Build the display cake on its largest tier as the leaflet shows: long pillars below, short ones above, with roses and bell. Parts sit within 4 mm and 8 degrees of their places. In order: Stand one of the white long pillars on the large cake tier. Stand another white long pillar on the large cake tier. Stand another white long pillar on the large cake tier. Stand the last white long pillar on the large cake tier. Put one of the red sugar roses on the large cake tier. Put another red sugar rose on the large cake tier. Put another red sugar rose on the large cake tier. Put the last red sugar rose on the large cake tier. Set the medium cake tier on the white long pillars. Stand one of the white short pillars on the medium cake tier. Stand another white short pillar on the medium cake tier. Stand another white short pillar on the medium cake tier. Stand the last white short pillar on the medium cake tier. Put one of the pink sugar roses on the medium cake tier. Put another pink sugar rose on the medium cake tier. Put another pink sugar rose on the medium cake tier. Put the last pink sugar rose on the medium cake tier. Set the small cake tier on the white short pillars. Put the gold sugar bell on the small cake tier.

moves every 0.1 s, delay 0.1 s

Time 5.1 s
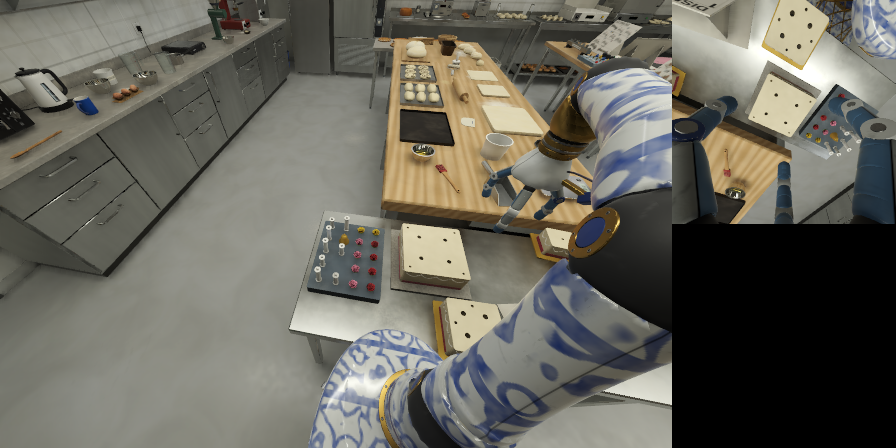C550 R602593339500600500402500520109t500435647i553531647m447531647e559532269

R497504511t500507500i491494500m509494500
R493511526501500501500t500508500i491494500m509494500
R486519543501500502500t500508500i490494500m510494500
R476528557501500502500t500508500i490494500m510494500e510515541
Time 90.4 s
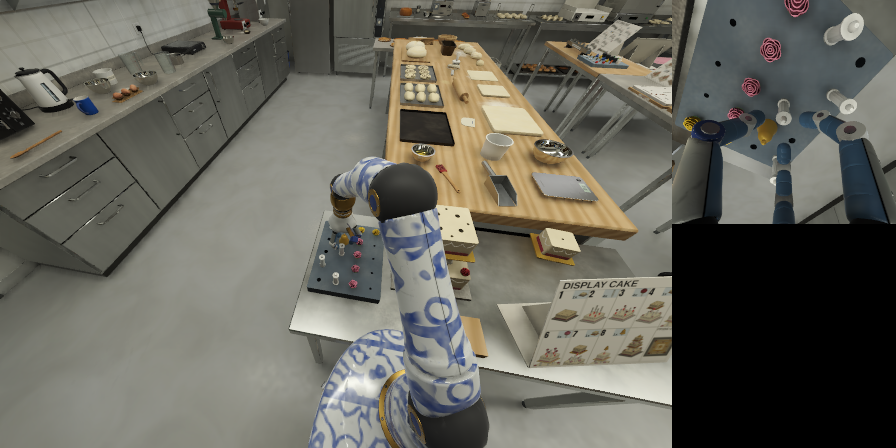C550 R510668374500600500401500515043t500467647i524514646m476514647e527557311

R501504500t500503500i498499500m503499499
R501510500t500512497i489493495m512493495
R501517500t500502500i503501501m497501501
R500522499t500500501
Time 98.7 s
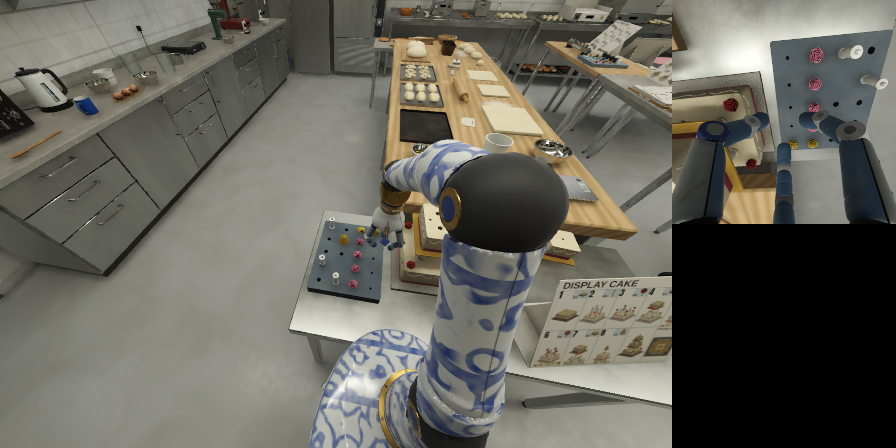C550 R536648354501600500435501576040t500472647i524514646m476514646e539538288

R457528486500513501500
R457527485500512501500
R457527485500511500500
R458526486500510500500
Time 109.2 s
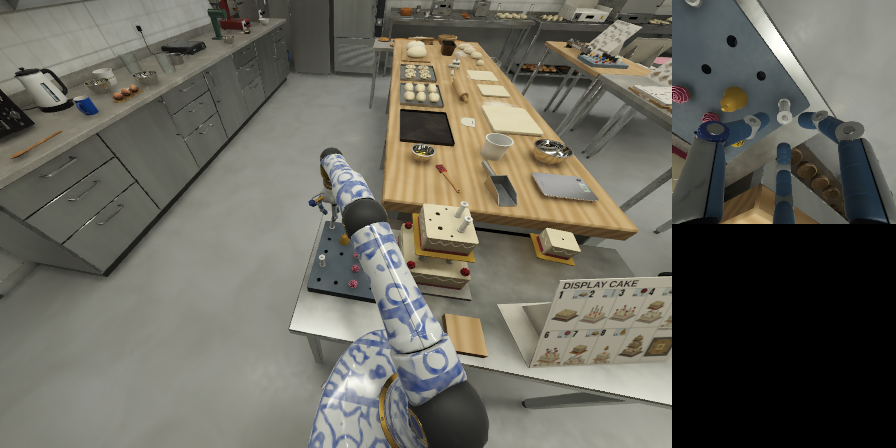C550 R501668408500600501482499598039t500473646i524514647m476513646e519590328

hold
hold
R500507500
R500514500
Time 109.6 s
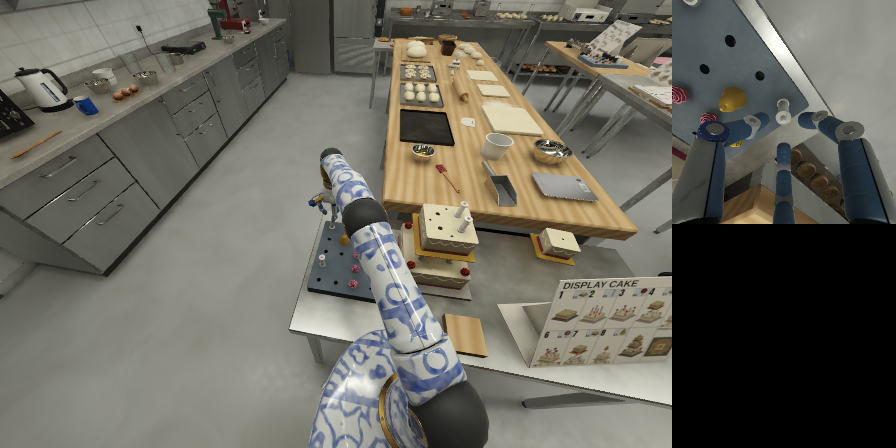C550 R501668408499600502482498598039t500473646i524514647m476513646e519590328

R500520500
R500522500
R500519500
R500512500
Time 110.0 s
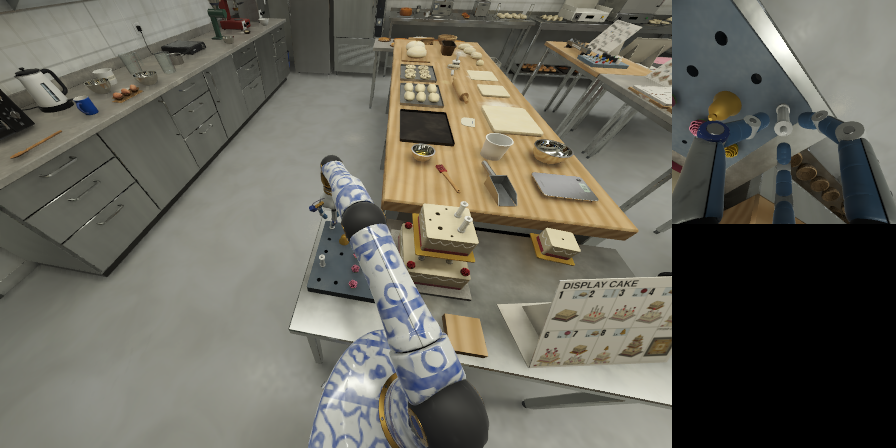C550 R501677408499600501482498598039t500473646i524514647m476513646e518595329

hold
R500501500
hold
hold
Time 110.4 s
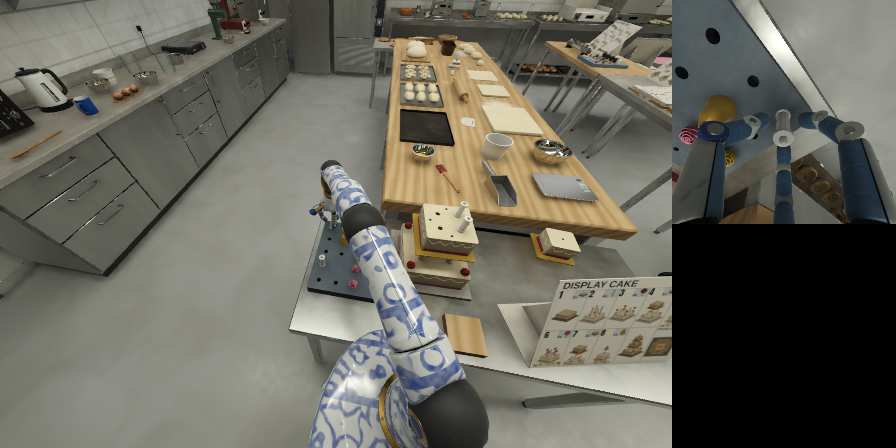C550 R501679408499600502482498598039t500473646i524514647m476513646e518595330

Rt500502500i498499500m501499500
R501501500t500508500i493496500m506497500
Rt500512500i490494500m509495500
R500501500t500512500i489494500m509495500
Rt500505500i495497500m509495500
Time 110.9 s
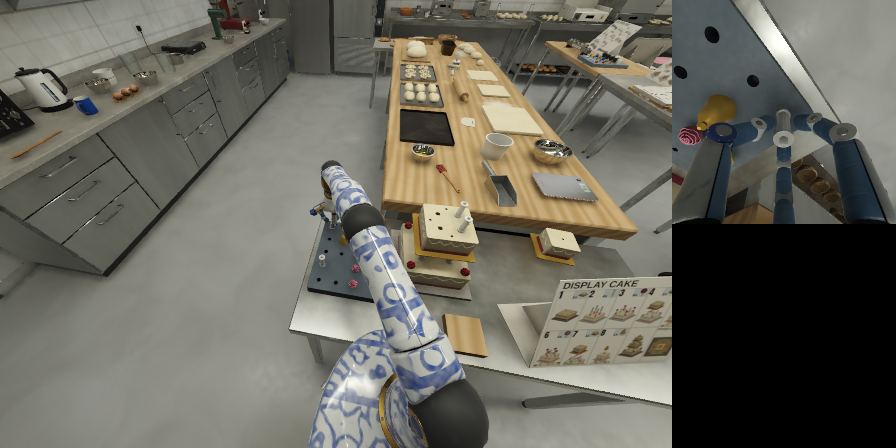C550 R501680408499600502482498598020t500483647i515509647m483510646e518596330

R500501500t500505500i495497500m504498500
R500500500t500501500i499499500
R500497500t500507497i490495495m507496496
R500491500t500513492i482490488m516491490
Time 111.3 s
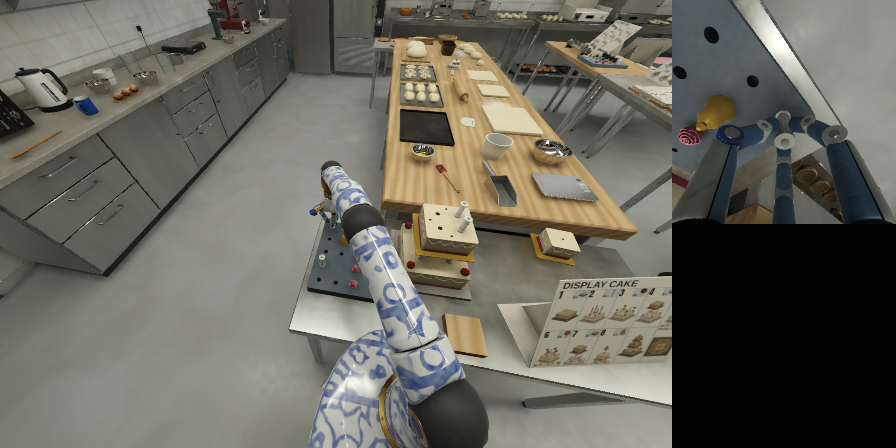C550 R501680408499600502482498598014t500486647i513507647m486508647e518596330

R501483499t500514493
R505473498t500512494
R510465496t500512494i484490490m515491491
R523463492
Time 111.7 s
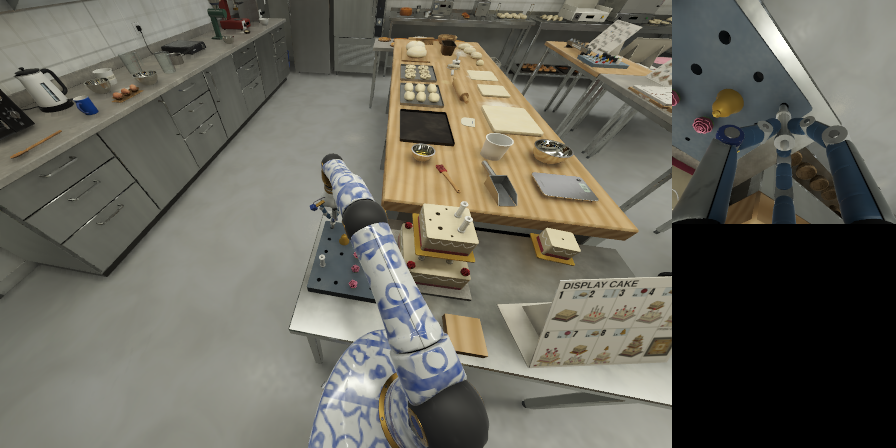C550 R503669407499600502482498598011t500487646i511507646m487507646e519588328

R534465489
R540468487t500514492i482489488m518490489
R542470486t500516491i480488486m520489487e514466485
R543470486t500517490i478487484m522488485
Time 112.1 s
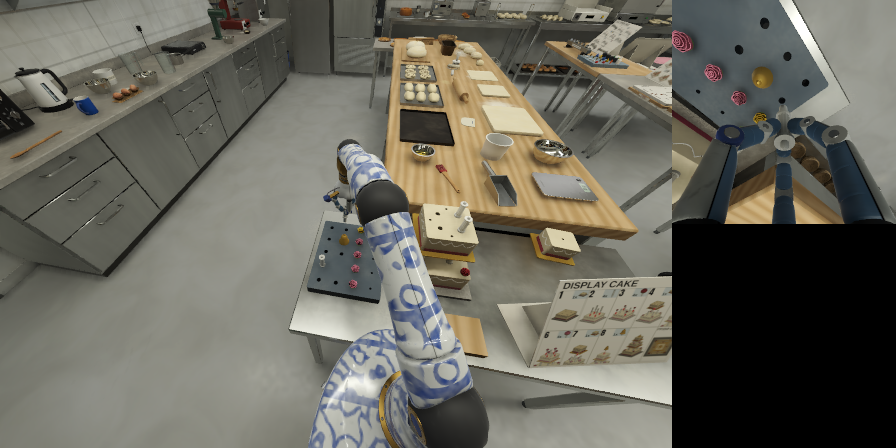C550 R519655402499600502482497598011t500487646i511507646m487507646e526570321

R542470486
R543469486499499499500
R542470486i478487485
R542470486
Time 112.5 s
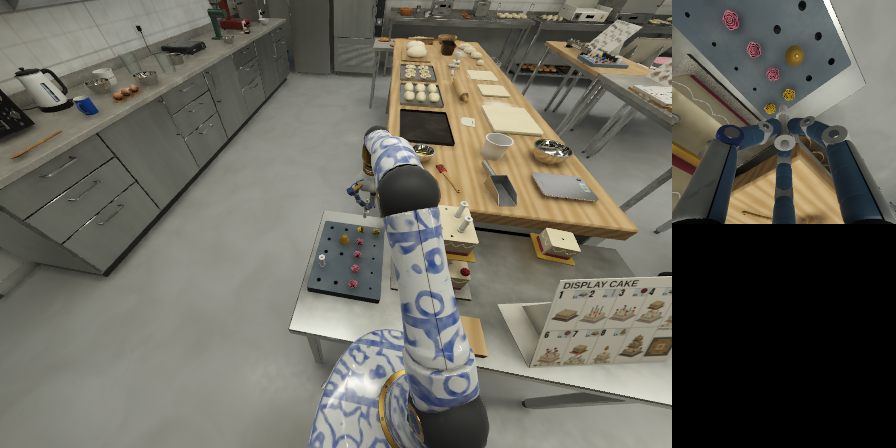C550 R535643396499600502481498598010t500488646i511507646m488507645e531561316

R542470487
R542470487
R542471486
R543470486t500514492i481488487m518489488
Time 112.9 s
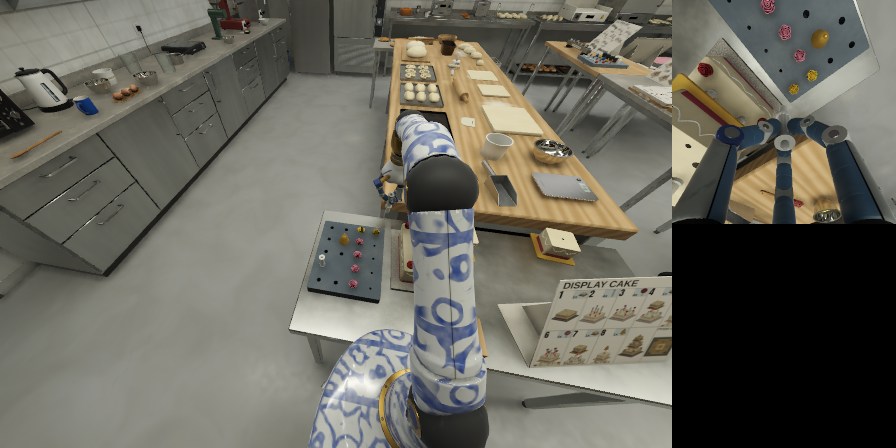C550 R555629389499600502481498598010t500488646i511507646m488507645e541552309

R543471486t500516491i479487486m520488486
R544474486t500517490i478487484m521487485
R545477486i478487485
R545484486500499500500t500512494i484490490m515491491
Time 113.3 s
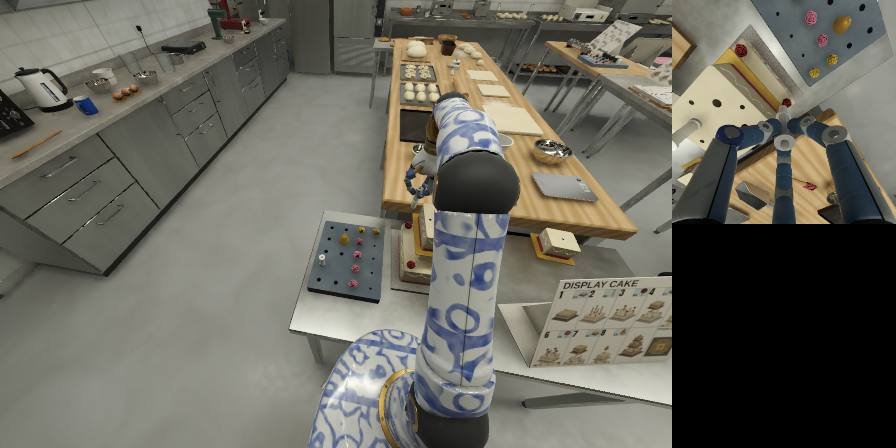C550 R572619384500600502481498598010t500487646i511507646m488507645e547548305

R542492487i485490491
R531499490
R520503494
R510503497
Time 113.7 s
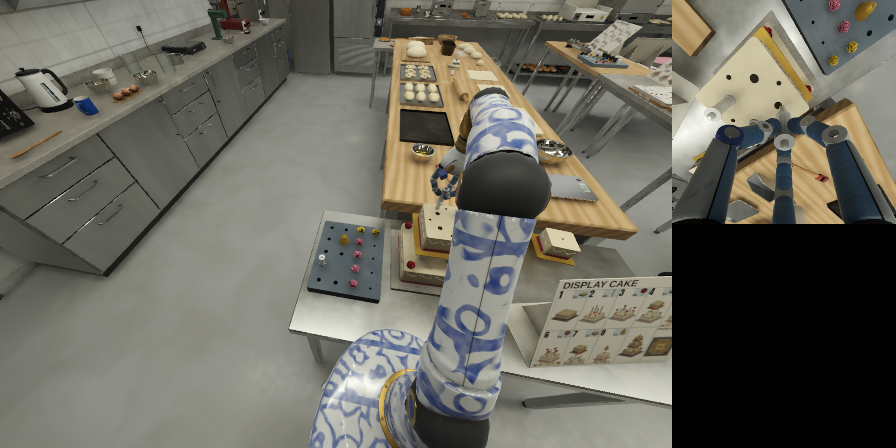C550 R587616379499600502480498598011t500487646i512506646m488507645e554547303

hold
hold
hold
R499505499
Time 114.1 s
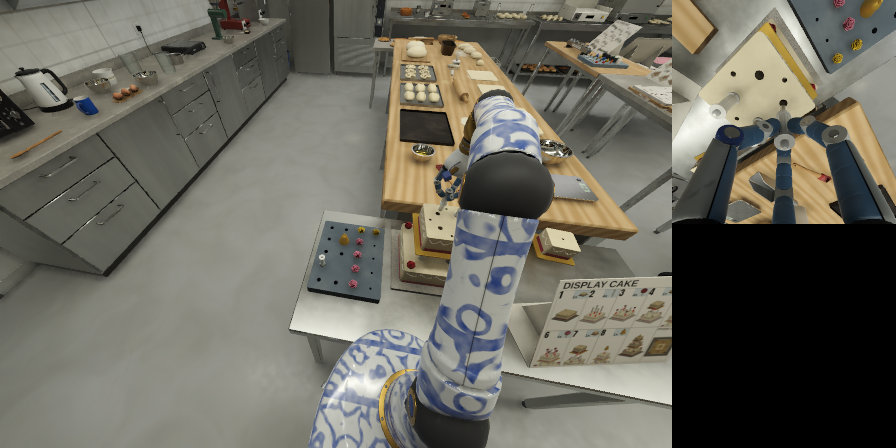C550 R589617378500600502480498598011t500487646i512506646m488507645e555547303

R498510498
R498511498
R499510499
R500512500
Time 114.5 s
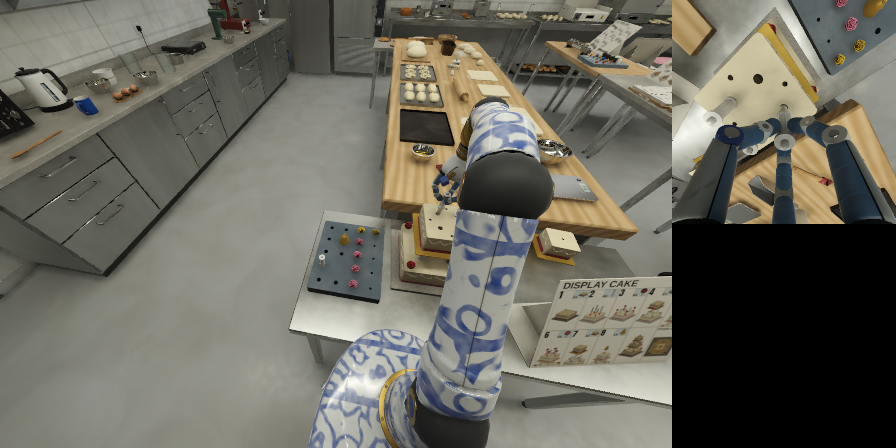C550 R588620377500600502480498598011t500487646i512506646m488507645e555547303

R500515500
R500515500
R500512500
R500507500
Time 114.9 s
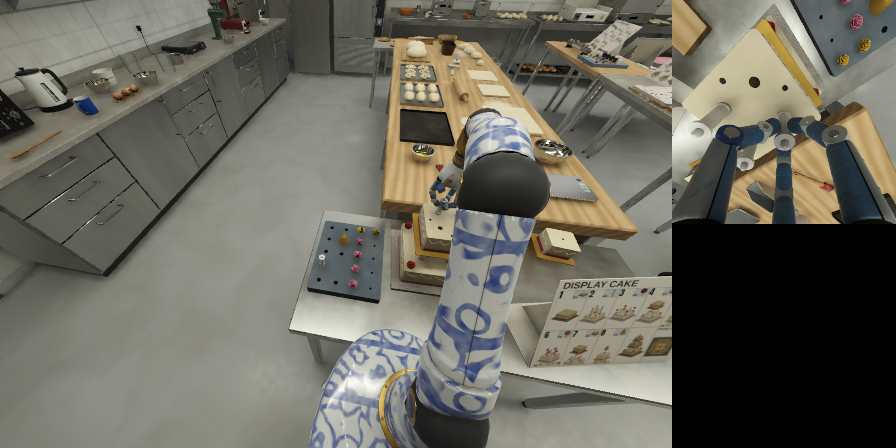C550 R588627378500600502480498598011t500487646i512506646m488507645e555548303

hold
Rt500513493i483490490m515490491
Ri484491490m514491491
Rt500510495i487492492m512492493
Rt500503499i496497498m504497498
R500499500t500499500i501500500m500501500
Rt500499500i501501500m499501500
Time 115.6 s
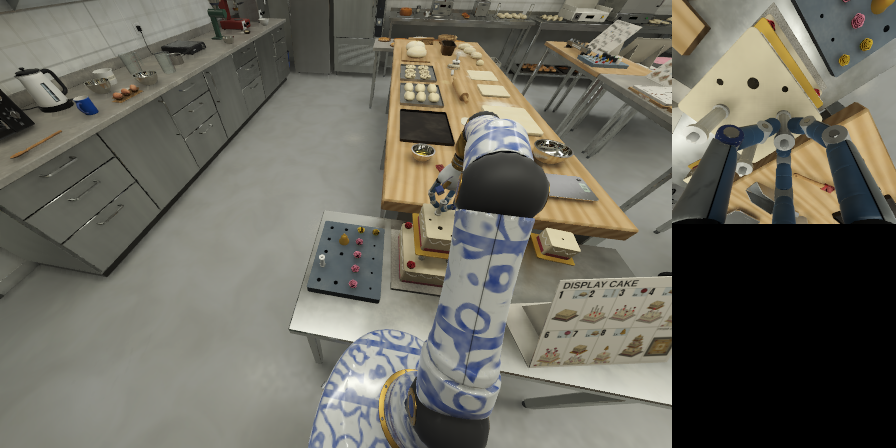C550 R588627378500600502480498598012t500486646i512507646m487507646e555548304

R500499500t500498500i501501500m499501500
R500498500t500498500i502501500m498501500
R500497500t500494500i506503500m495503500
R501490499t500489500i510506500m490506500
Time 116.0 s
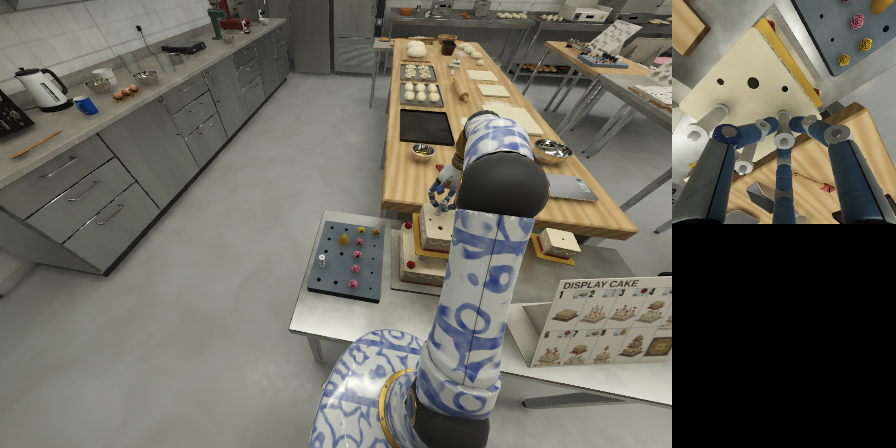C550 R588627378500600502480498598019t500483646i515508646m484509646e555548304

R500481499t500490500m492505500
R495471499t500493500m494503501
R487466498e492493493
R474477495e486491490
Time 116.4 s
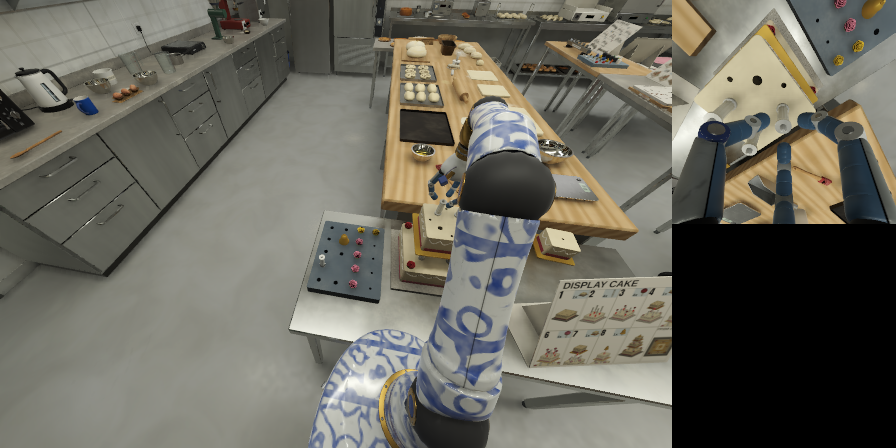C550 R587618377500600502480498598038t500473646i523513647m477514646e554547302

R462495493
R454511492
R451521492
R452527492
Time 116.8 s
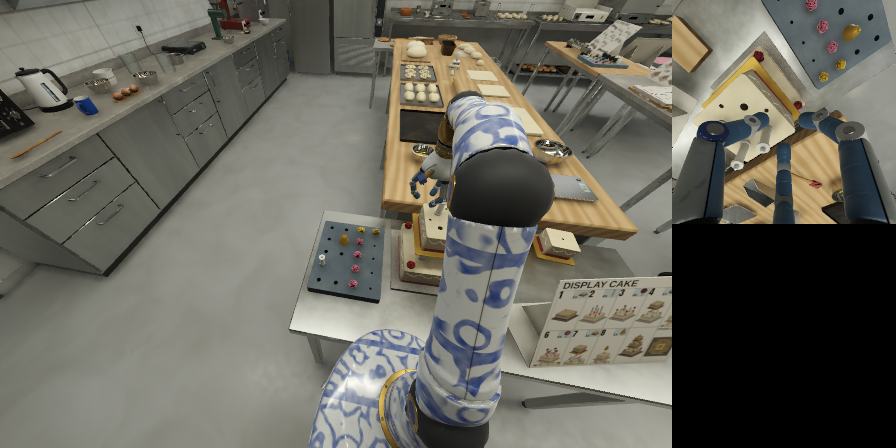C550 R570617375500600502480498598039t500472646i524514647m476514647e547542297

R452530491499501501500
R452531491
R454531492
R453532492500500500500
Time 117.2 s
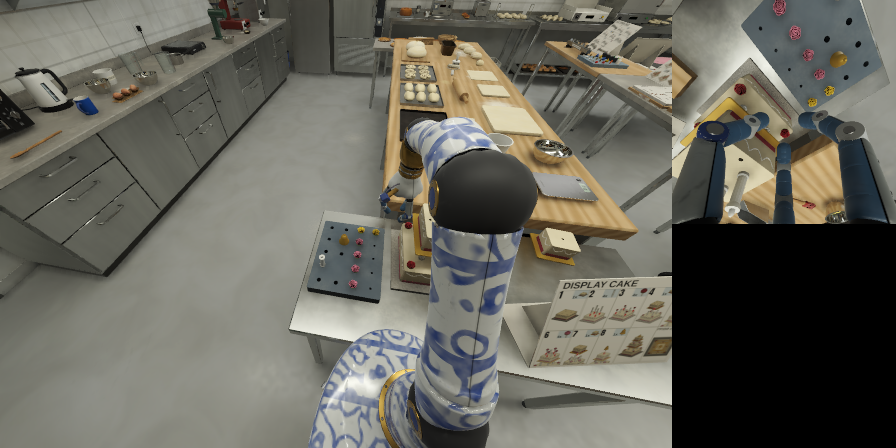C550 R547632371499600501481499598039t500472646i524514647m476514647e539541294

R454531492
R454530492499500500500
R453530492
R454531492
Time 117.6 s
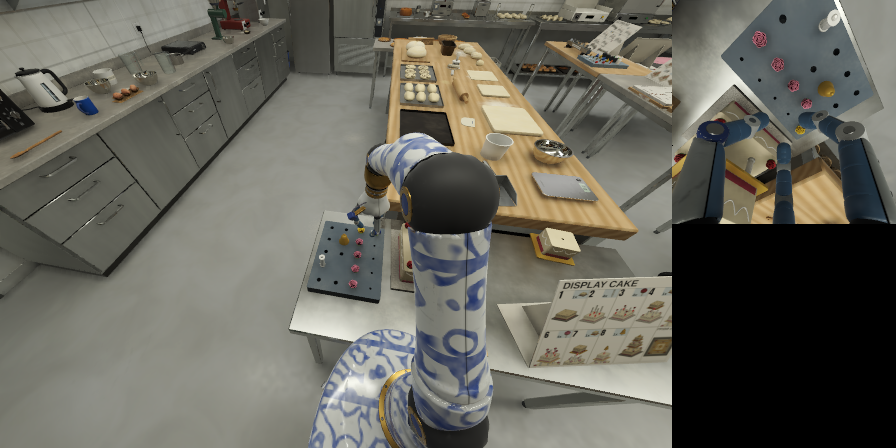C550 R529644368500600500481500598039t500472646i524514647m476514647e533542295

R453531491
R453531491500500500500e474512507
R453531492e472514507
R455530492
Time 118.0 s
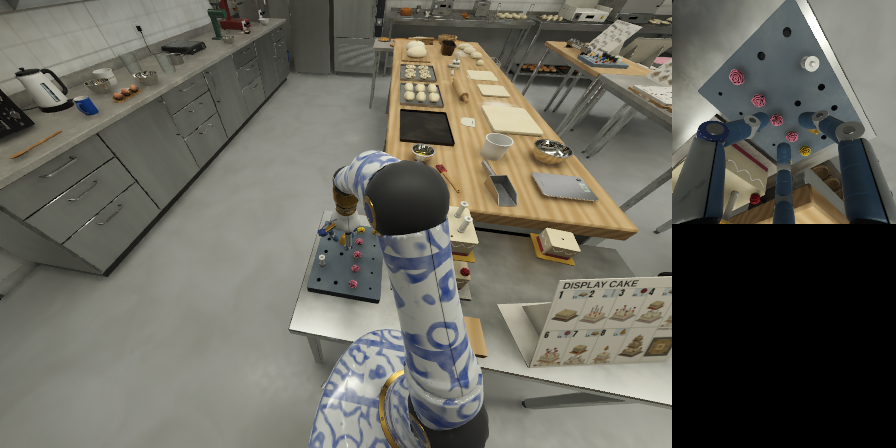C550 R507659365501600500481500598039t500472646i524514647m476514647e521549299

R458527492
R468520494500501501500
R480513497
R490507499
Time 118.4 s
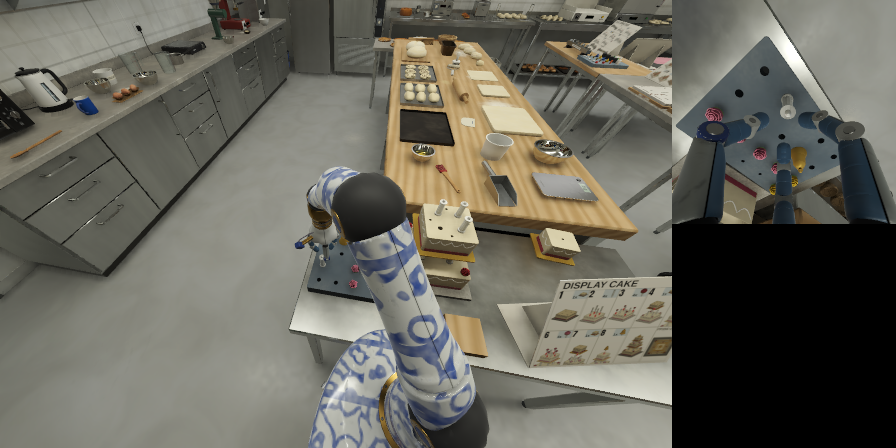C550 R493668362500600500482500598039t500472646i524514647m476514647e514553302

hold
hold
hold
hold
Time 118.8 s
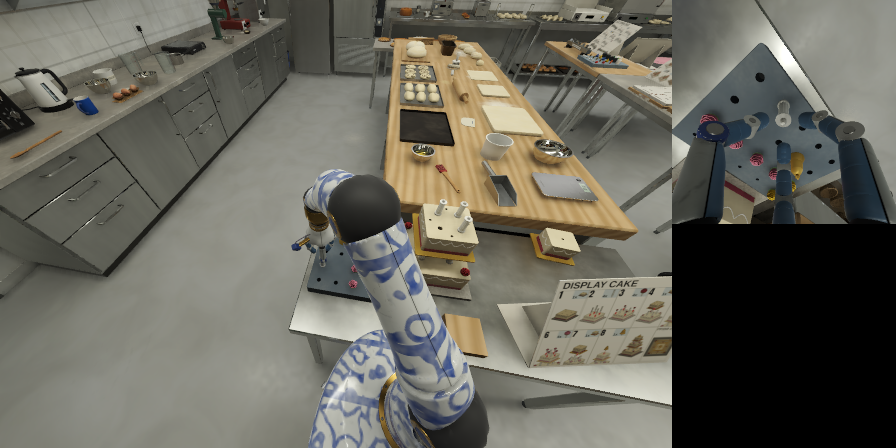C550 R492669362500600500482500598039t500472646i524514647m476514647e512555302

R501506500
R501513500
R501519500
R501521500
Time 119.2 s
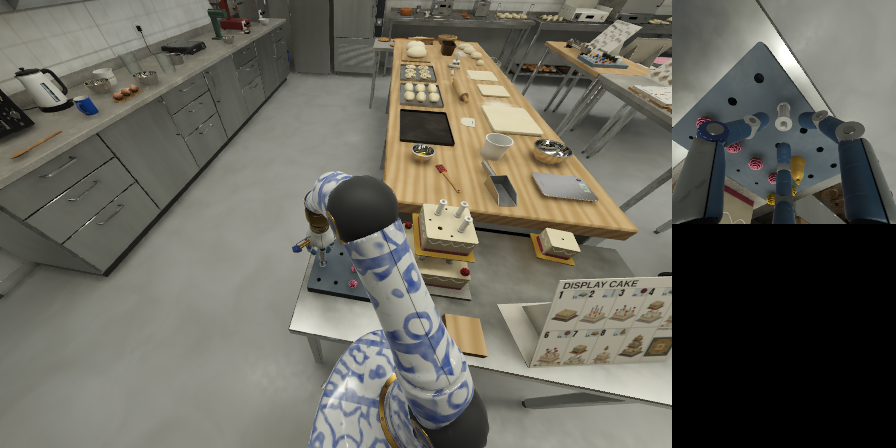C550 R492673362500600500482500598039t500472646i524514647m476514647e512556303

R501516500
R500510500
hold
R500501500
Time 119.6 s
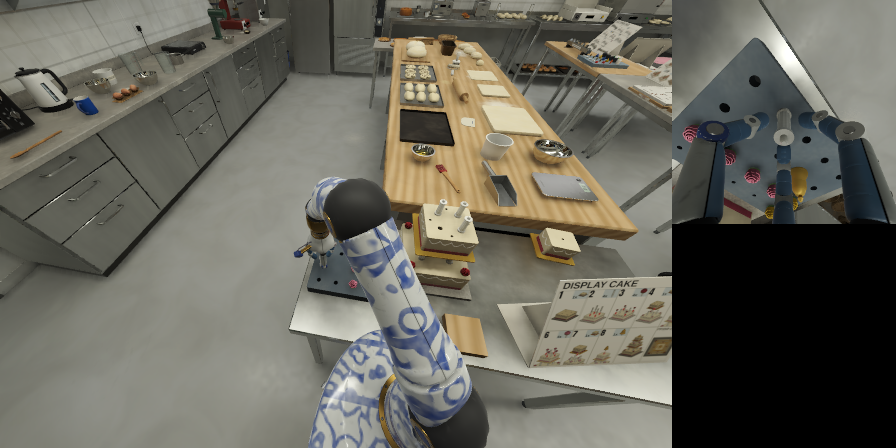C550 R492679362500600500482500598039t500472646i524514647m476514647e511559306

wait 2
R500500499t500505500i495497500m505497500
R500501499t500511500i490495500m510494500
R500501500t500512500i490494500m511494500
R500501500t500511500i490494500m510494500
